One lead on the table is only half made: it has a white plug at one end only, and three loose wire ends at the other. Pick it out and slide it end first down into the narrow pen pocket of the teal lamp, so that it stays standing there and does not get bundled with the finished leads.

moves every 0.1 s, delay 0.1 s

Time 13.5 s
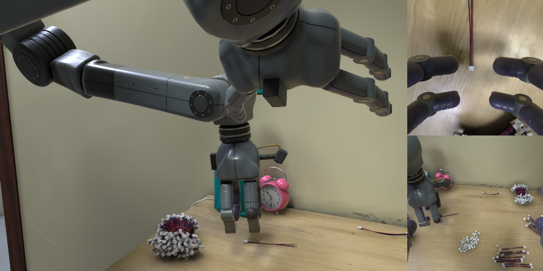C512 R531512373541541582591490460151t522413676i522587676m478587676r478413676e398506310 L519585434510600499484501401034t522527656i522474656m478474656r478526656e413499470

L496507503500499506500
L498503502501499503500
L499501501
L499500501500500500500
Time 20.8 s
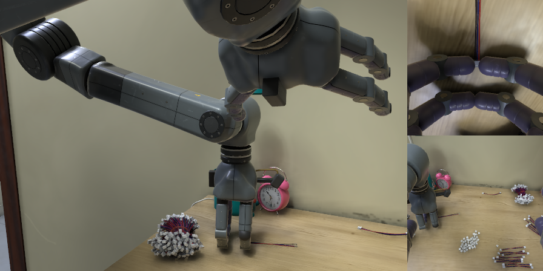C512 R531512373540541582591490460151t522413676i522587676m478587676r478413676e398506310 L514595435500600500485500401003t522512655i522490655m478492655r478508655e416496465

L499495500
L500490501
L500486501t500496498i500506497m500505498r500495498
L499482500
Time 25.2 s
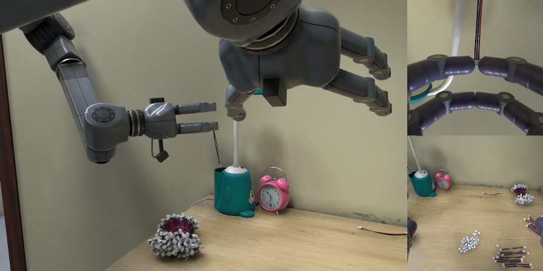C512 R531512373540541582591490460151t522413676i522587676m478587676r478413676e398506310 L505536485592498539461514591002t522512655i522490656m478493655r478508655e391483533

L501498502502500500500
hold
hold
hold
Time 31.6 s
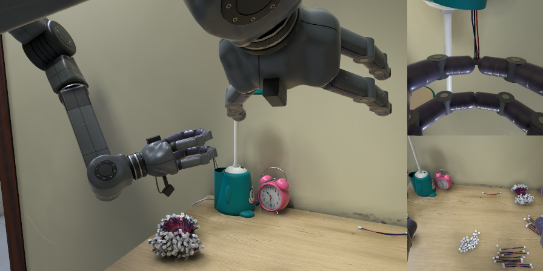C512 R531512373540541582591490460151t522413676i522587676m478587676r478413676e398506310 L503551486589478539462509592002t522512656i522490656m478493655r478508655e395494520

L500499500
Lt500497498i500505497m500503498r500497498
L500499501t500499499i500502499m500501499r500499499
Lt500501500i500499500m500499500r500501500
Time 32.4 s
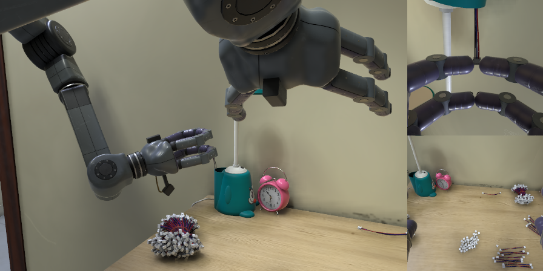C512 R531512373540541582591490460151t522413676i522587676m478587676r478413676e398506310 L503551486589478539462509592006t522514656i522488656m478491655r478510655e395493520

Li500494500
hold
Lr500502501
L499500499t500502500i500498500m500497500r500503501
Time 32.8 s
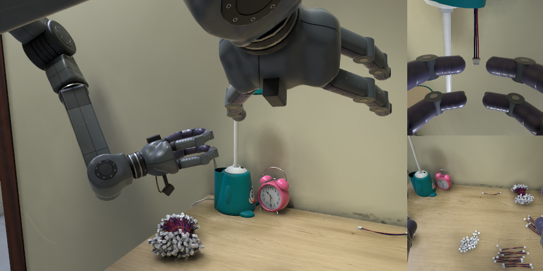C512 R531512373540541582591490460151t522413676i522587676m478587676r478413676e398506310 L503551486589478539462509592020t522520656i522480656m478481656r478519655e395493520

L495499498t500505500i500494500m500494500r500506501
L491497496t500503500i500497500m500496500r500504500
L485494494t500508501i500492500m500491500r500509500
L480492492t500503500i500498500m500497500r500503500
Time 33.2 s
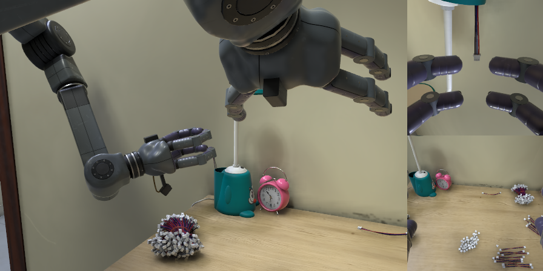C512 R531512373540541582591490460151t522413676i522587676m478587676r478413676e398506310 L501550485589478539462509592028t522523656i522476656m478477656r478523656e394493521

L477490490t500509501i500491499m500491500r500508500
L476487490t500501500i500498500m500498500r500501500e495497508
L479487491t500506501i500493501m500493501r500507501
L485488493t500504501
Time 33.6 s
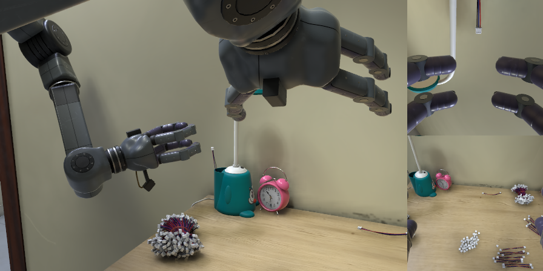C512 R531512373540541582591490460151t522413676i522587676m478587676r478413676e398506310 L492546481589478539462509592041t522531657i522470656m478470656r478530656e391492525

L492493496m500496501
hold
hold
L500500500
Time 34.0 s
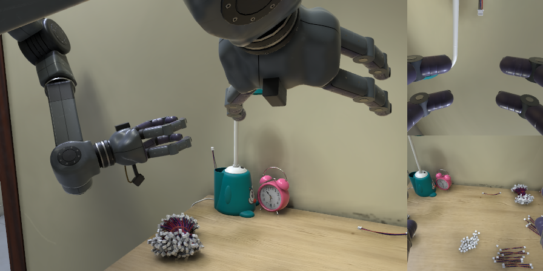C512 R531512373540541582591490460151t522413676i522587676m478587676r478413676e398506310 L487542479589478539462509592049t522534658i522466657m478466657r478534657e390491527

hold
hold
hold
hold
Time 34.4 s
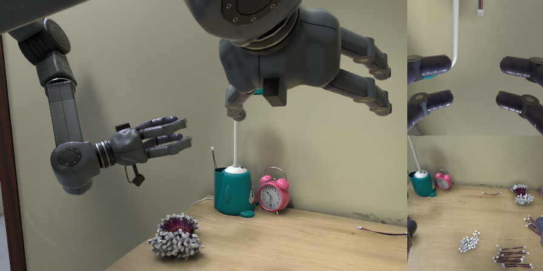C512 R531512373540541582591490460151t522413676i522587676m478587676r478413676e398506310 L487542479589478539462509592049t522534658i522466657m478466657r478534657e390491527

hold
hold
hold
hold
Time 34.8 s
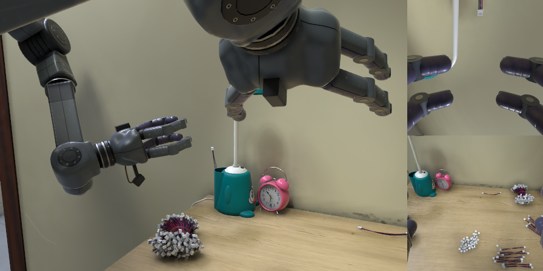C512 R531512373540541582591490460151t522413676i522587676m478587676r478413676e398506310 L487542479589478539462509592049t522534658i522466657m478466657r478534657e390492527

hold
hold
hold
hold
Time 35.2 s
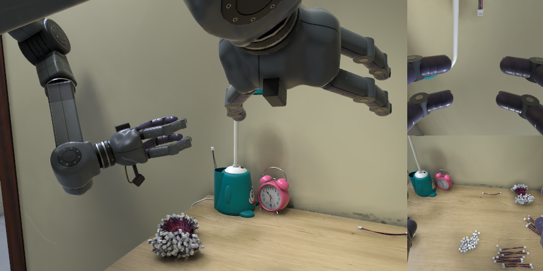C512 R531512373540541582591490460151t522413676i522587676m478587676r478413676e398506310 L487542479589478539462509592049t522534658i522466657m478466657r478534657e390492527

hold
hold
hold
hold
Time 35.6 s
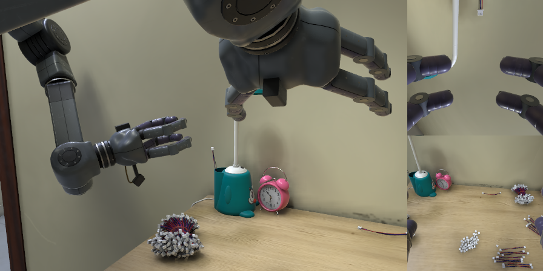C512 R531512373540541582591490460151t522413676i522587676m478587676r478413676e398506310 L487542479589478539462509592049t522534658i522466657m478466657r478534657e390492527

done
